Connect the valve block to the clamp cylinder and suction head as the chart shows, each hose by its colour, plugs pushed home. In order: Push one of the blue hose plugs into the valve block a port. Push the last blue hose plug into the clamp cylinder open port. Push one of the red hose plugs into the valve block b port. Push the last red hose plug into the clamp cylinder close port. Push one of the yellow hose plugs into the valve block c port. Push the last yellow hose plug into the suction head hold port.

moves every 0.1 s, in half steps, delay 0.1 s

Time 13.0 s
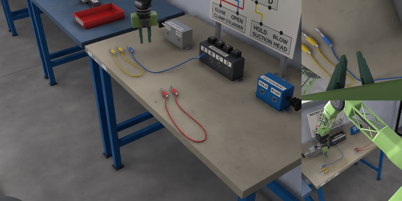C536 R479703644501600500596500526025e425546602

R422508542500458502500
R450506527500478502500
R478502512500492502500
hold
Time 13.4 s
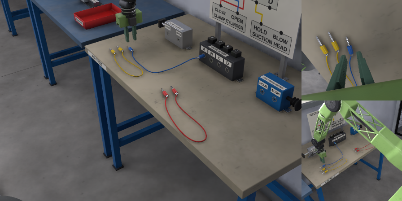C536 R467704650500600500589500546025e419545608

R500500500500500500500
hold
hold
R500522498
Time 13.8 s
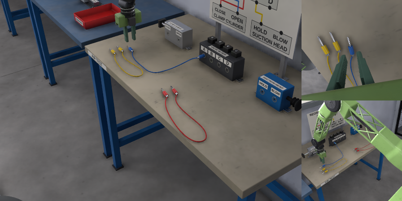C536 R467704650500600500589500546025e419545608

R499544494
R499550496
R500544498
R500536500
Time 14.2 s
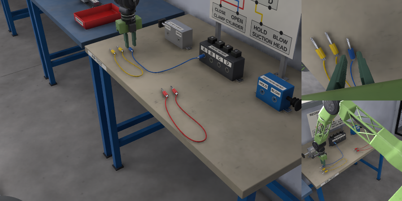C536 R466714649500600500589500546025e422551610

R500530500
R500514500
hold
R500500500500500500474
